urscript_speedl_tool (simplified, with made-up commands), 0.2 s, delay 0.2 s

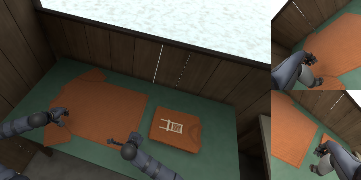R 45 921 308, 0 100 0, 35 1 94, 35, tips 15 22 124, 21 72 125, 4 72 125, -12 72 122, -28 74 109. L -367 912 436, 0 100 0, -22 0 -98, 54, tips 15 -13 124, 21 -81 125, 4 -81 125, -12 -83 122, -27 -84 109. Base. Camera 1078, 6 80 60, 100 -7 0

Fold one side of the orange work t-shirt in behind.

right: speedl(in_tool([0.026, 0.007, 0.114, -0.03, -0.01, -0.04]), a=5)
right: rq_move(161)
right: set_thumb([0.000, 0.000, 0.000])
right: set_index([0.000, 0.000, 0.000])
right: set_middle([0.000, 0.000, 0.000])
right: set_ring([0.000, 0.000, 0.000])
right: set_little([0.000, 0.000, 0.000])
left: speedl(in_tool([-0.073, 0.060, 0.129, 0.00, 0.00, -0.19]), a=5)
left: rq_move(109)
left: set_thumb([0.000, 0.000, 0.000])
left: set_index([0.000, 0.000, 0.000])
left: set_middle([0.000, 0.000, 0.000])
left: set_ring([0.000, 0.000, 0.000])
left: set_little([0.000, 0.000, 0.000])
set_base([0.000, 0.000, 0.00])
